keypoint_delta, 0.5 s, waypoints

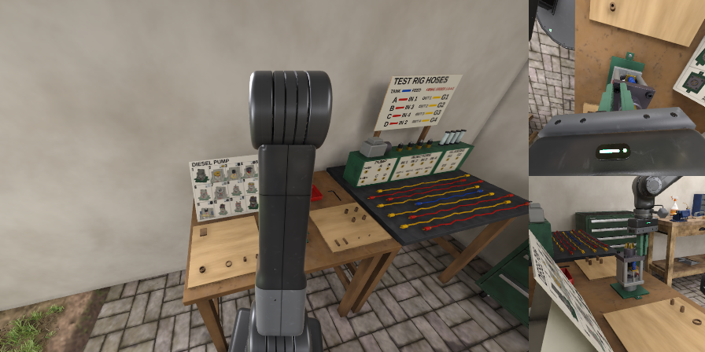R 98 539 521, 0 100 0, -53 0 85, 12. Base. Camera 700, 0 55 84, 100 0 0

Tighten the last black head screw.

R501501500472499509526499489 B500500500
